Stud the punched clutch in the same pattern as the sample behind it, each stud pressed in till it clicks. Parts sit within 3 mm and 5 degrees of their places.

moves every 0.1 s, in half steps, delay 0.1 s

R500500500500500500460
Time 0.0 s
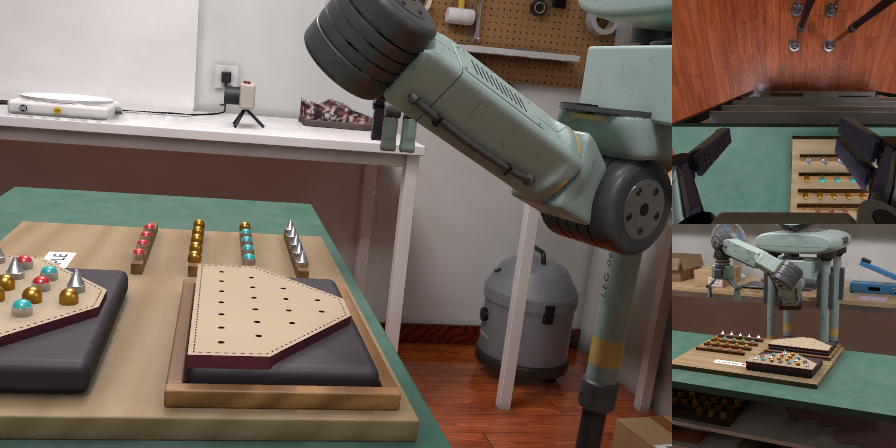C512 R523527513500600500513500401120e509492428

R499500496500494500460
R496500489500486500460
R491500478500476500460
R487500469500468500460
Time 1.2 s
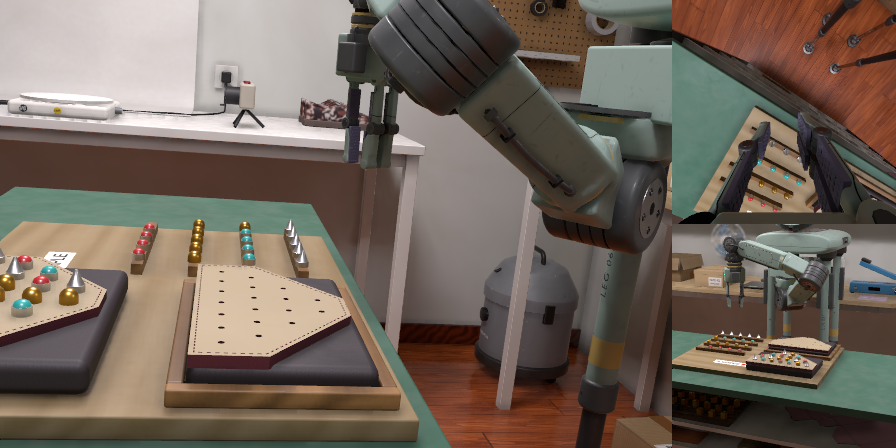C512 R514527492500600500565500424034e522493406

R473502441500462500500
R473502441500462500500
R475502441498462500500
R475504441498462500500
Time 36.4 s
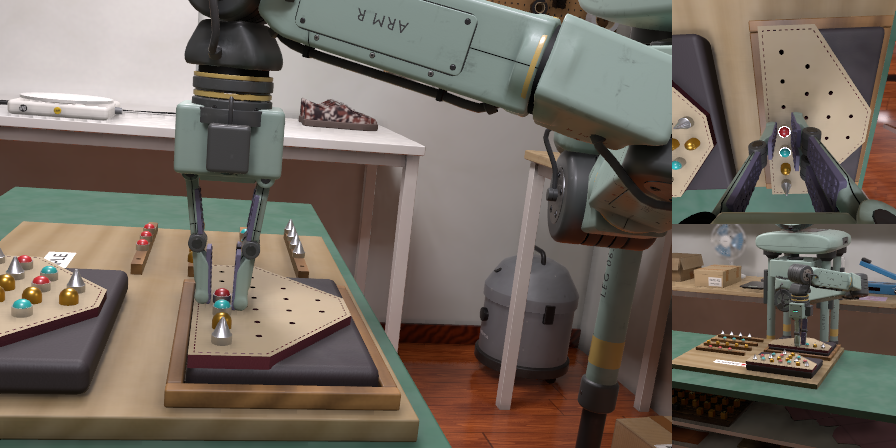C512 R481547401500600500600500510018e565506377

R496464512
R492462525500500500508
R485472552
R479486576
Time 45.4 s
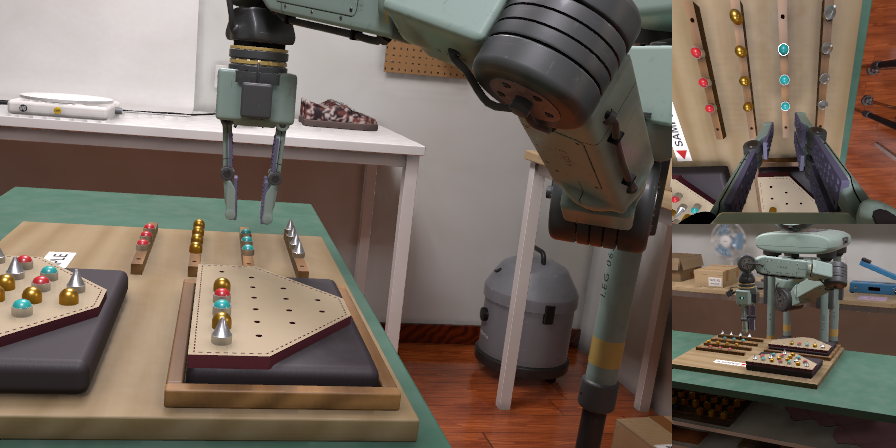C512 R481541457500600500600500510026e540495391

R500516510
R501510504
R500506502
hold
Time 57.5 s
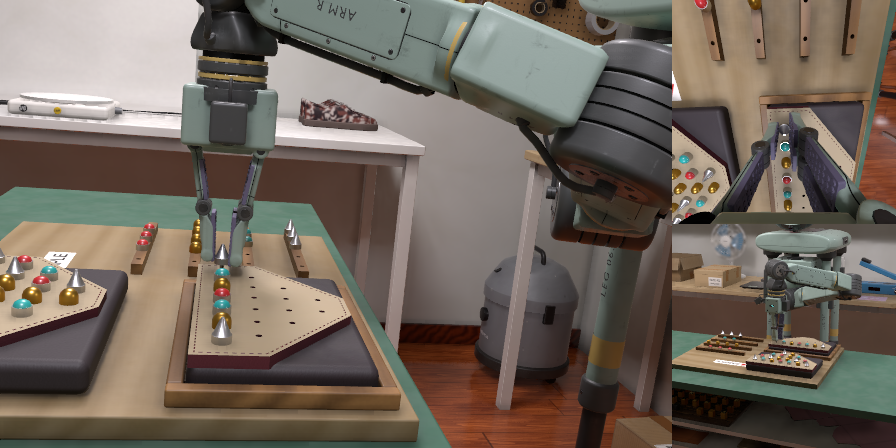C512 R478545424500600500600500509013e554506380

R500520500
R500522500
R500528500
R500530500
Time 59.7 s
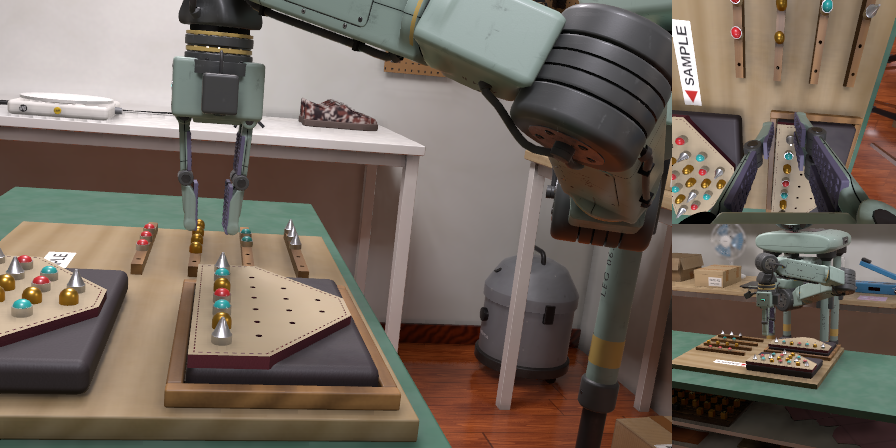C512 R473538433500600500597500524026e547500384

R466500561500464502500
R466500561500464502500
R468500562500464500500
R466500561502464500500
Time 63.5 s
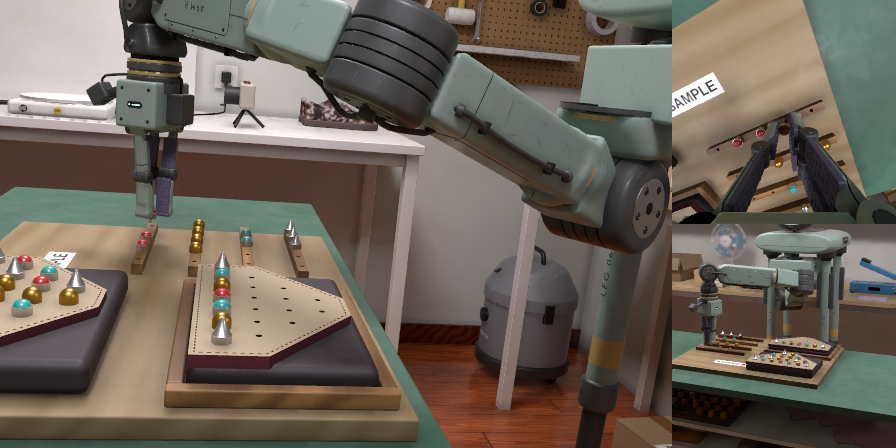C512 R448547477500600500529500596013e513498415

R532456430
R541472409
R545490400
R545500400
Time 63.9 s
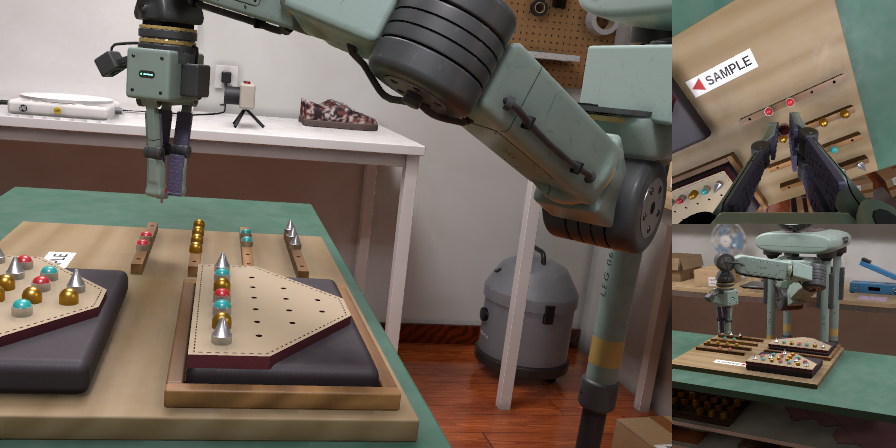C512 R456537461499600500529500596013e522494406

R545502400
R547500396
R547500396
R547500398
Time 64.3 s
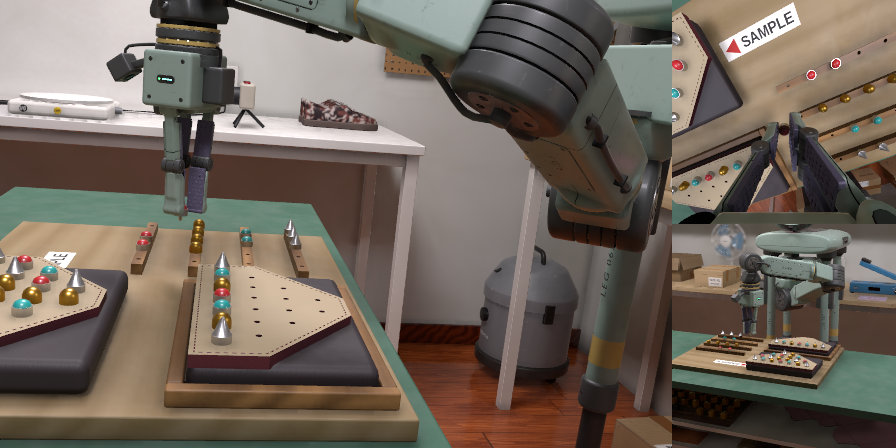C512 R465537440499600500529500596013e537496392

R547500398
R547500400
R545500400
R545502400
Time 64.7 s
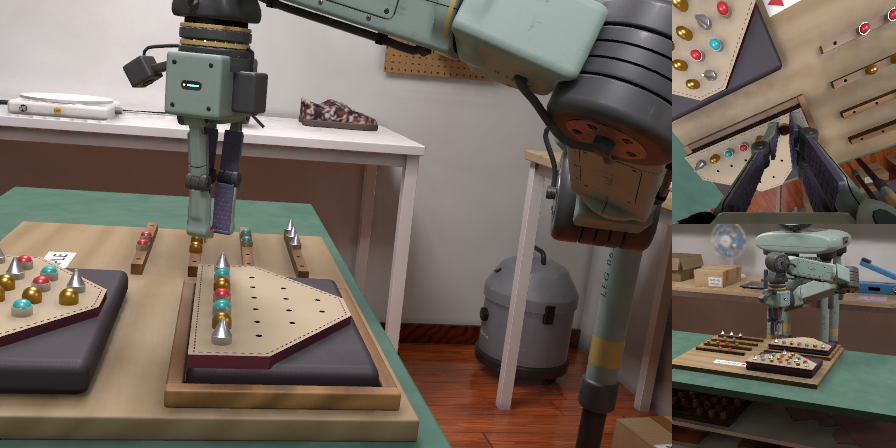C512 R474537421499600500529500596013e553499383

R545500400
R544500406
R541500411e562492492
R535502421e555486497
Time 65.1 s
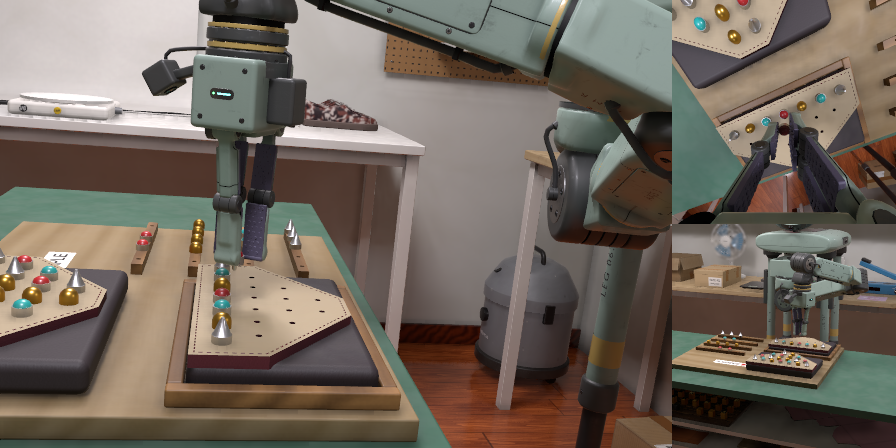C512 R483537401500600500529500596013e567502378

R529500436e539494498
R520502453e525504496
R513502468
R509504481
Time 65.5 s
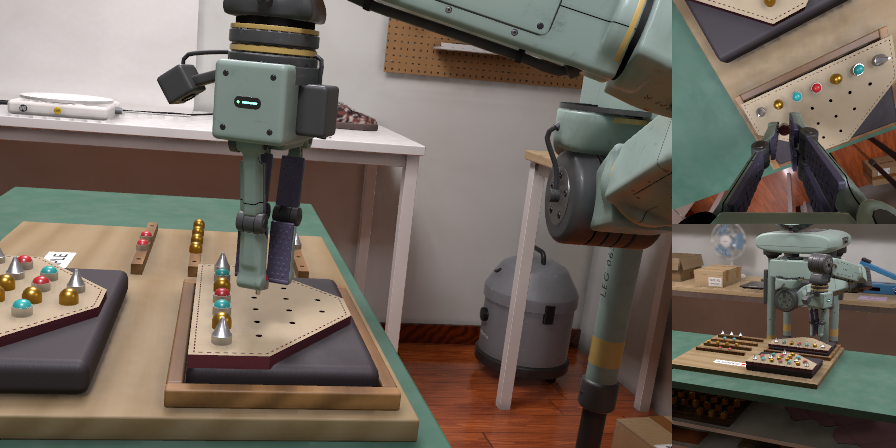C512 R490538386500600500529500596013e576501377

R506504491
hold
hold
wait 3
R498514498
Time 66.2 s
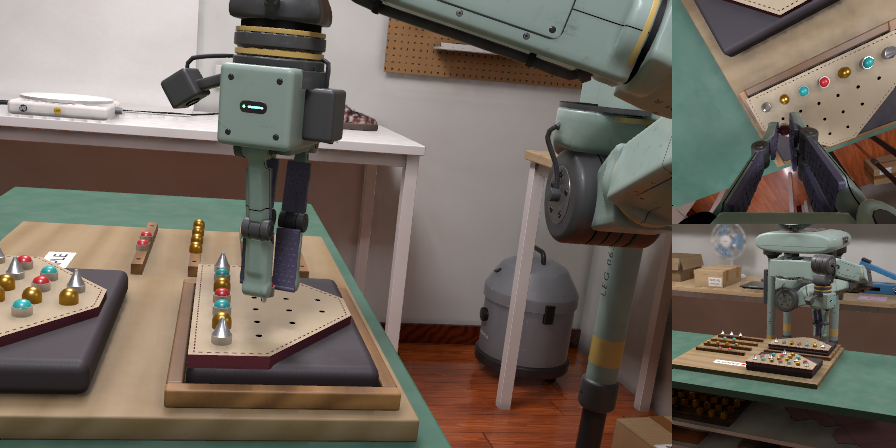C512 R491538384500600500529500596013e578501377

R498528498
R498534498
R498528500
R500524500
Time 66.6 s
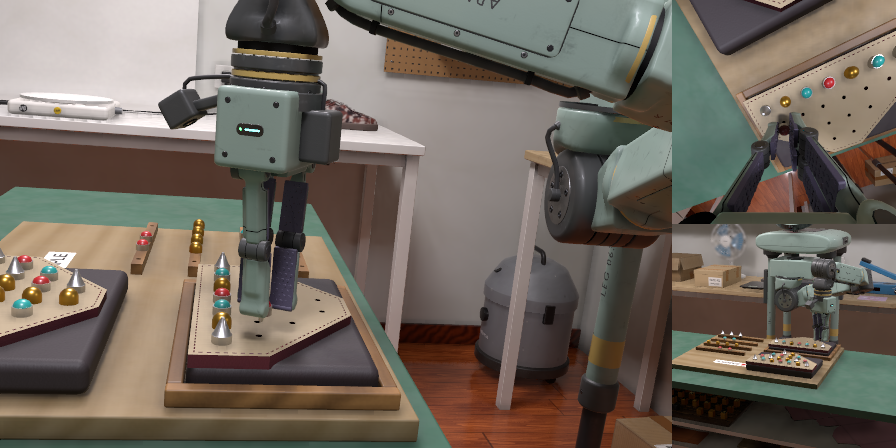C512 R491543383500600500529500596013e578504376

R500522500
R500520500
R500522500
R500528500
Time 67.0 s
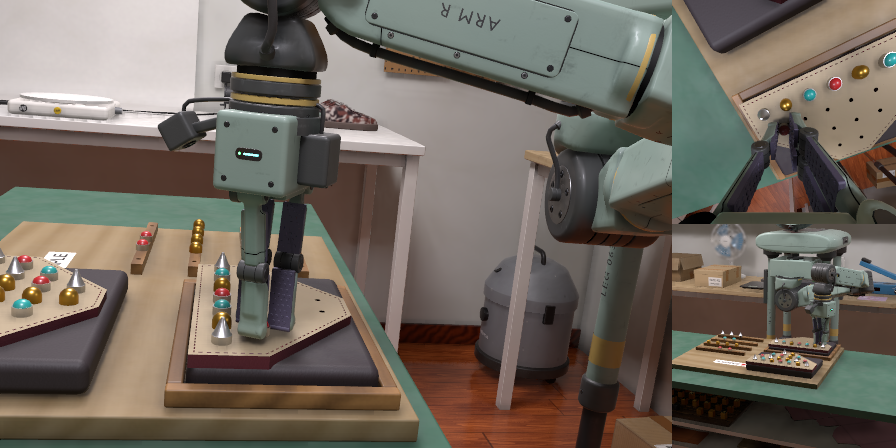C512 R491546383500600500529501596013e578505375

R500530500
R500528502
hold
hold
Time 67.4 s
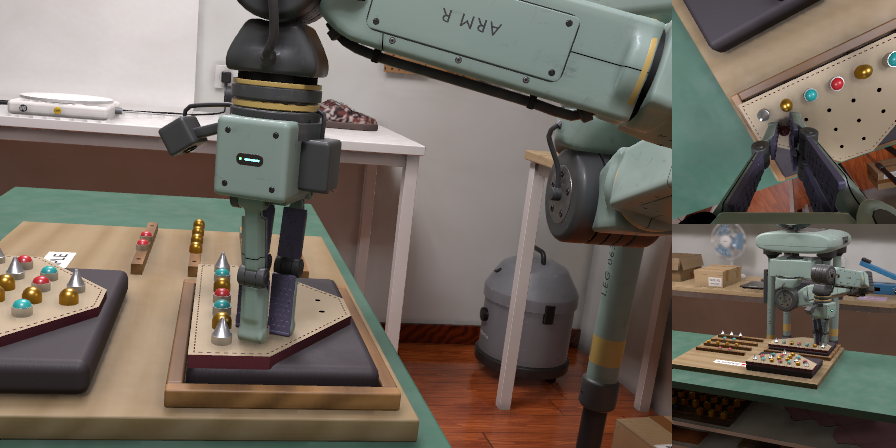C512 R491547383499600499529501596013e578506375

R500514500
R500502500502502498510
R500500502502502500505
R500500502500500500500
hold
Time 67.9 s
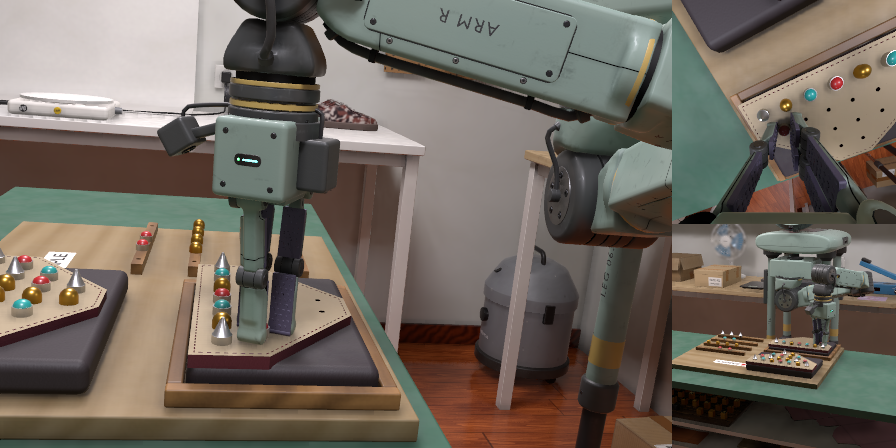C512 R491547384500600500530500596018e578506375

R498500500
hold
hold
hold
R500488500
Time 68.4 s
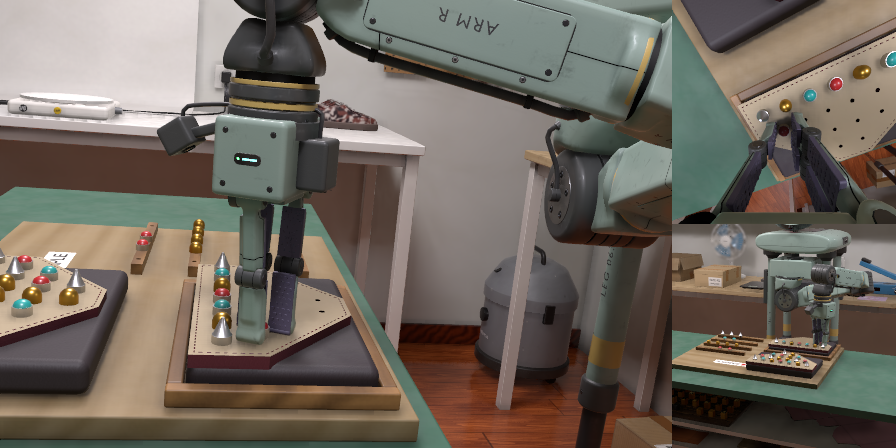C512 R490547384500600500529500596018e578506375

R500474502
R502462514
R503462533500502500508
R502472563500506500500
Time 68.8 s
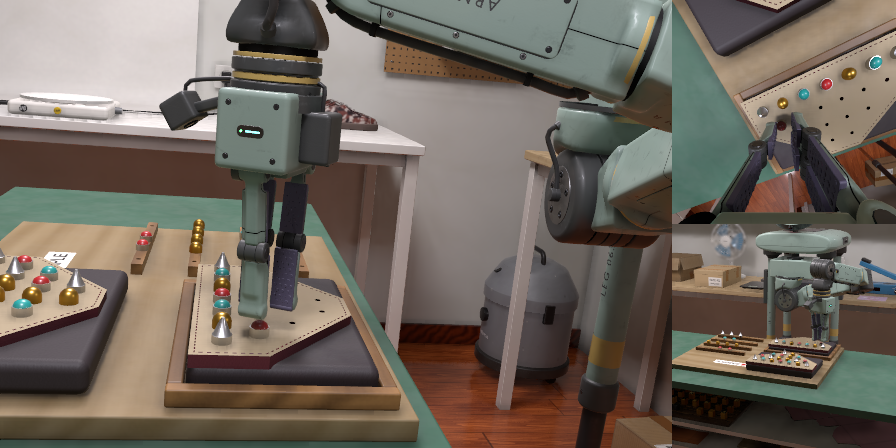C512 R491541386500600500529500596018e578503376

R502488587500510500500
R503498602500516500500
R504500608502520500500
R506500612502522498500
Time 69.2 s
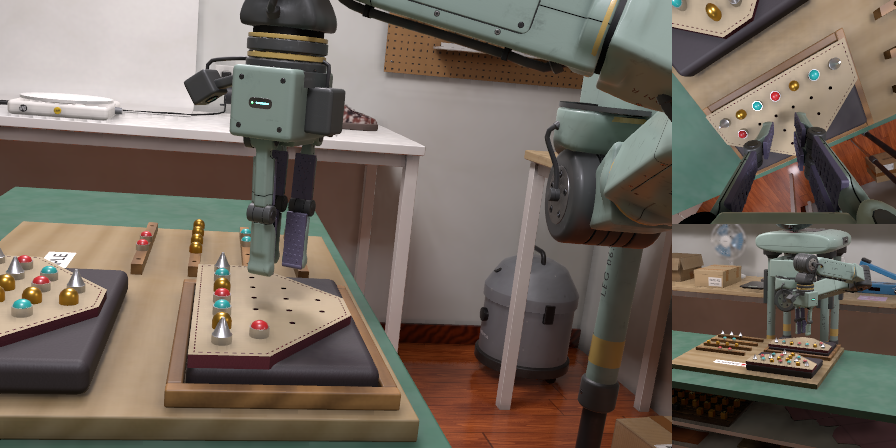C512 R491538404500600499538501593026e576500377

R504500610502522498500
R504500612500524500500
R504500608500522500500
R504500610502522500500
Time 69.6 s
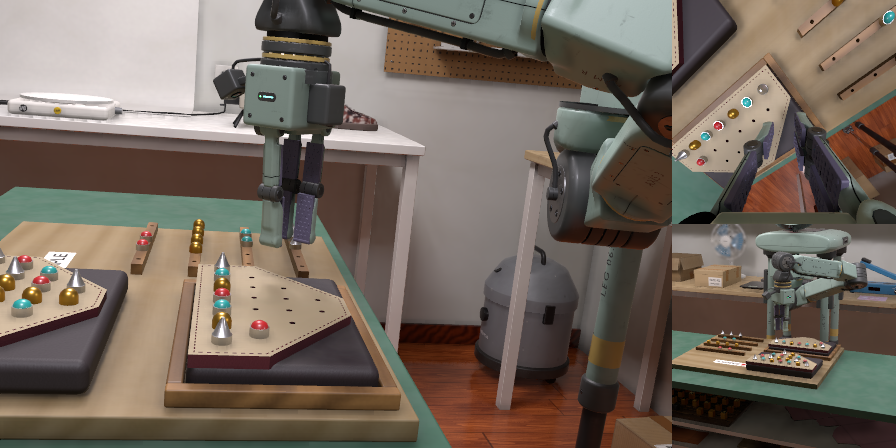C512 R492538427500600499552501585026e568497379

R504500612502522500500
R504500610502522498500
R504500610502522498500
R505504604502522500500e418512529
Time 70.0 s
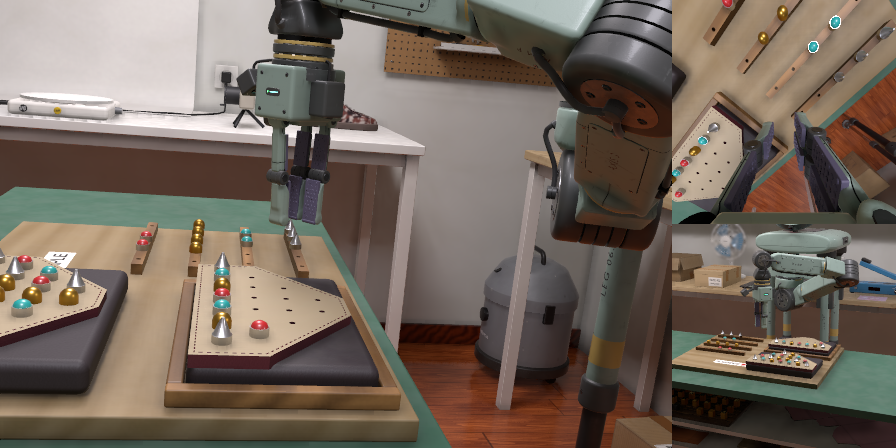C512 R493538450500600500565500576026e556493384

R505508594502522500500e418522529
R503516582502522500500e432516529
R501522565500520500500
R501522543500516500500
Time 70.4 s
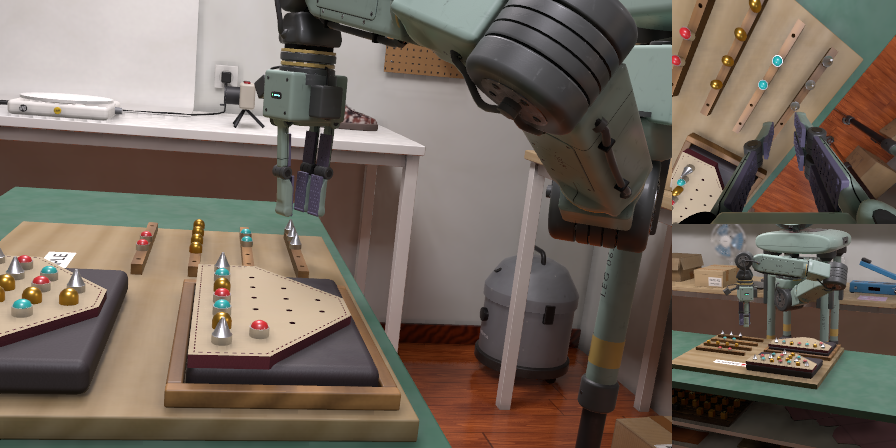C512 R494541469500600500576500565026e540494391

R500522524502512500500
R500518512502508500500
R501510504
R500504502500502500500
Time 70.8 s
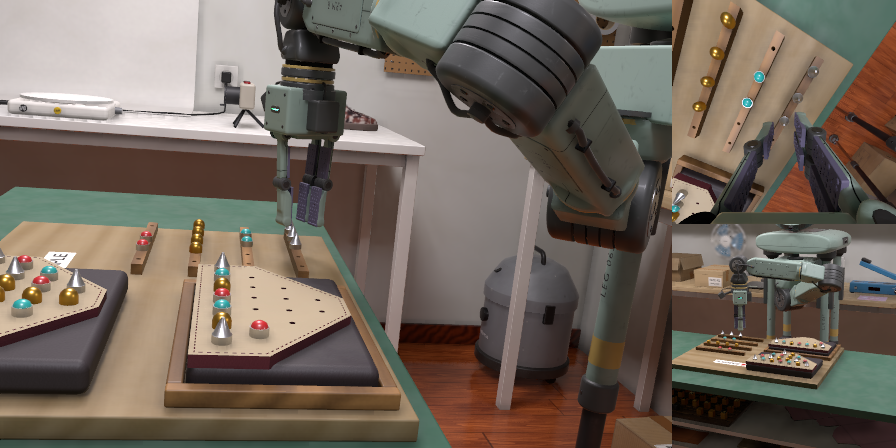C512 R494545474500600500581500559026e535496394

hold
hold
hold
hold
R500514498
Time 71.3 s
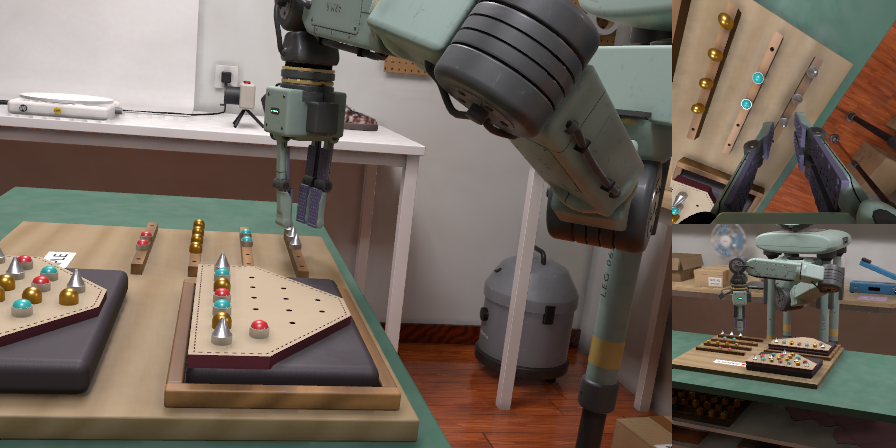C512 R494545474500600500581500558026e535496394

R500526498
R500530498
R500524500
R500516500
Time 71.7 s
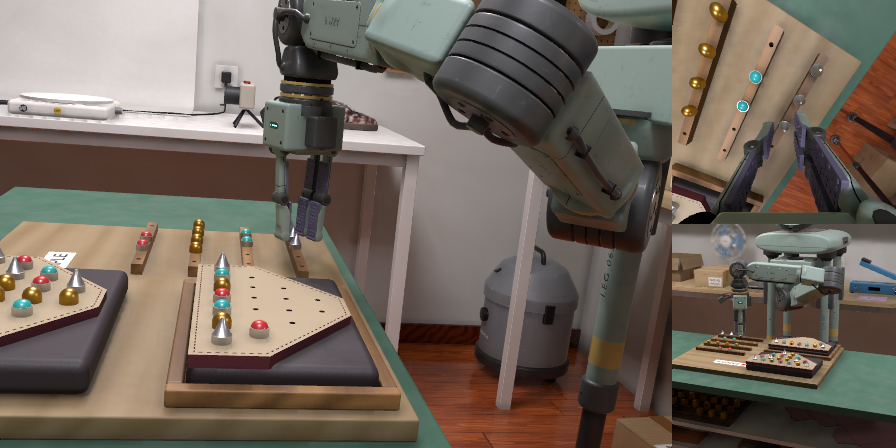C512 R494549473500600500581500558026e534498393

R500508500500500500474
R500504500
hold
R500502500
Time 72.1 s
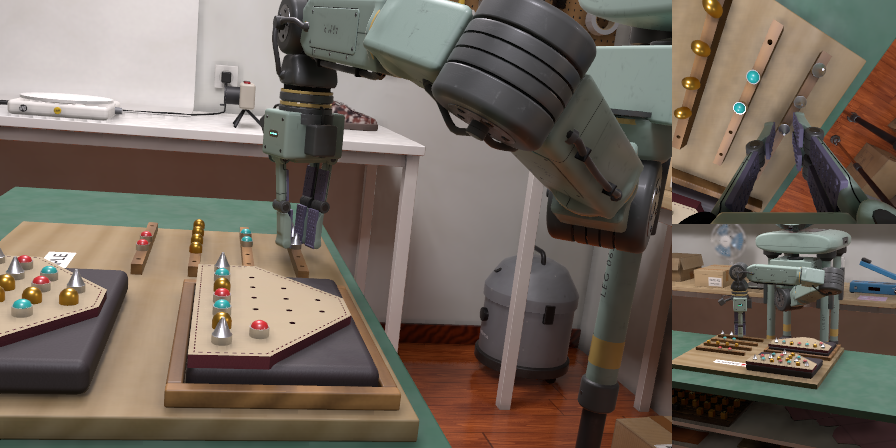C512 R494551474500600500581500558022e534499393

hold
hold
hold
hold
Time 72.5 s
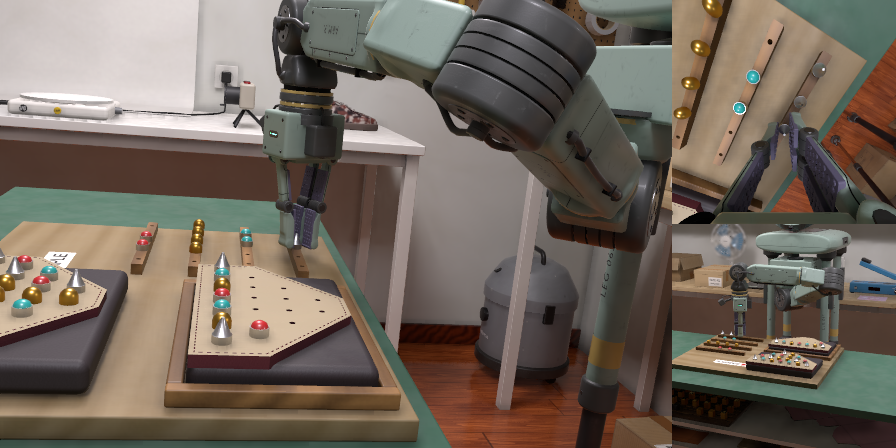C512 R494552473500600500581500558013e534499393

R500486500
R498472500
R498454489
R500446476
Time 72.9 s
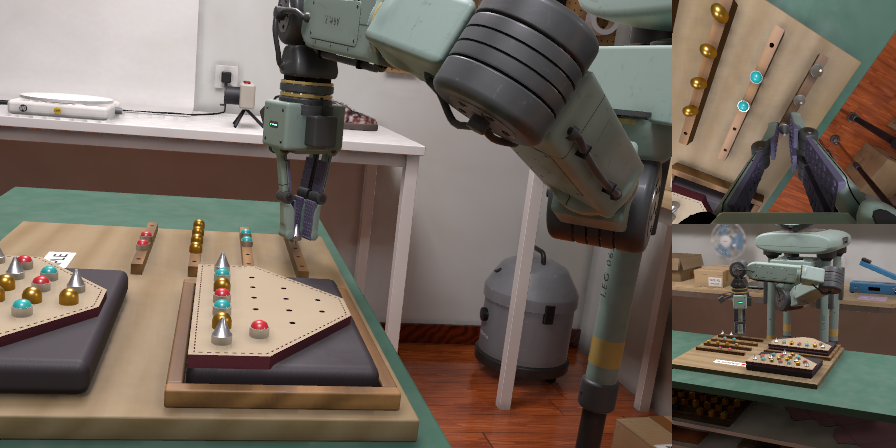C512 R494548473500600500581500558013e534498393

R497446445
R495456418
R495476398
R494492388
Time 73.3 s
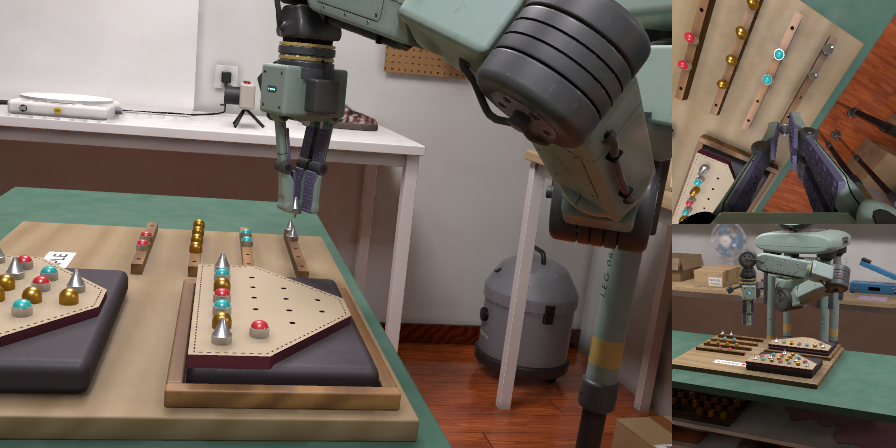C512 R493538463500600500581500558013e542497389

R493500383
R493502383e576506470
R495500386e577496476
R495500382e568502481
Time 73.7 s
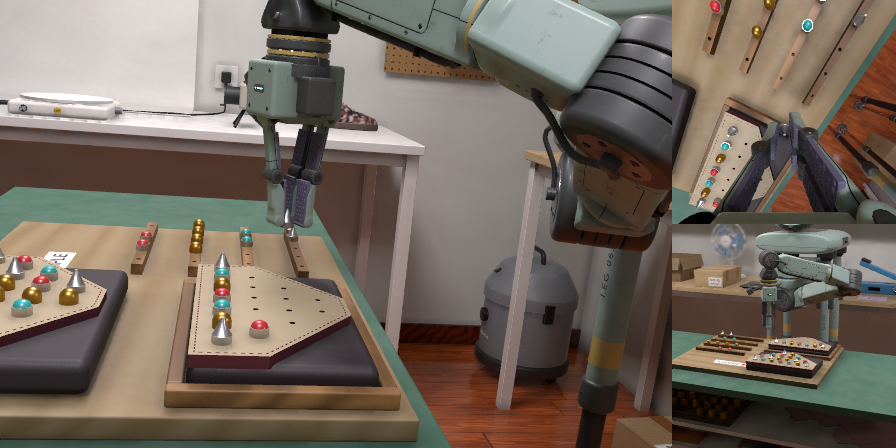C512 R492537436500600501581499558013e556502381

R493500383e563494488
R493502383e556494491
R494500392e540502492
R495502398
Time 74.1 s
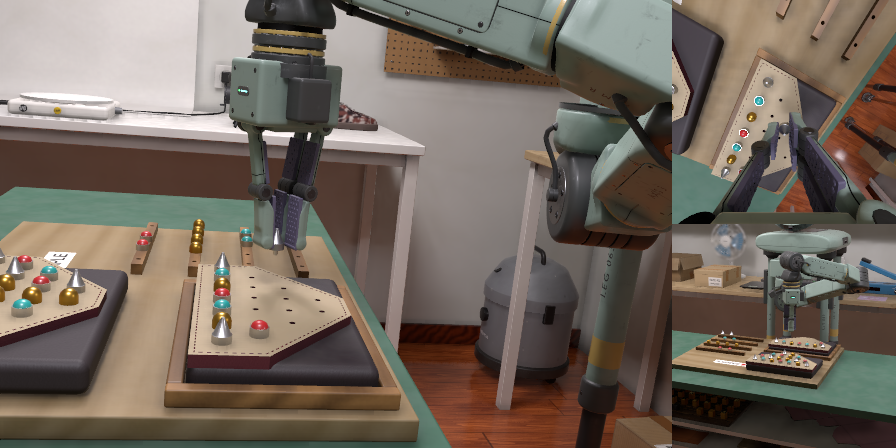C512 R491537412500600501581499558013e569501378

R494502414e519502497
R496500428e524482504
R496502449e517480505
R498502463e510492502
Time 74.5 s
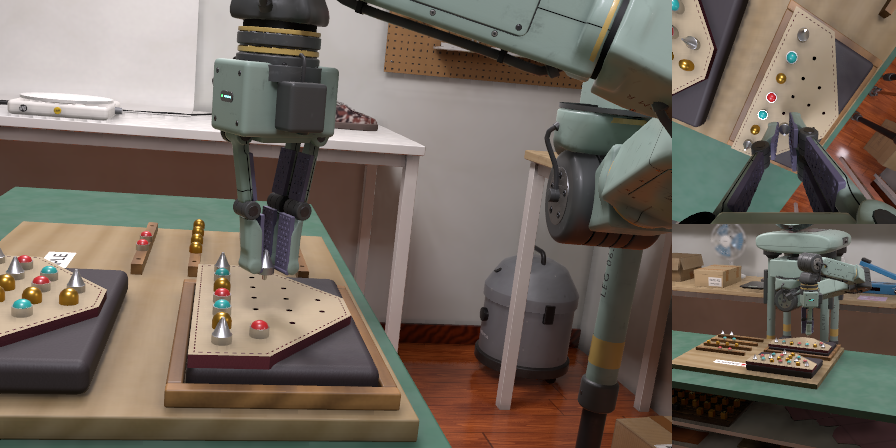C512 R490538397500600501581499558013e574501377

R497504479e504502499
R498502489e502500500
R499502496
hold
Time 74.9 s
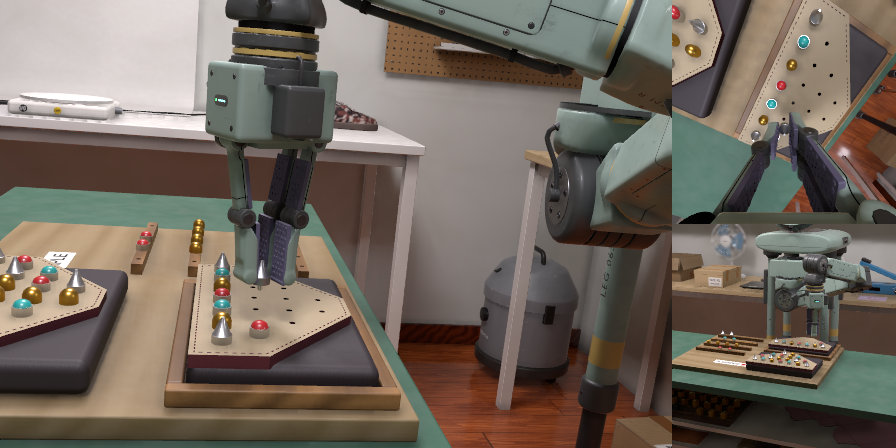C512 R490538391500600500581500558013e576500377

R500500500
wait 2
R500514500
R500528500
R500534500
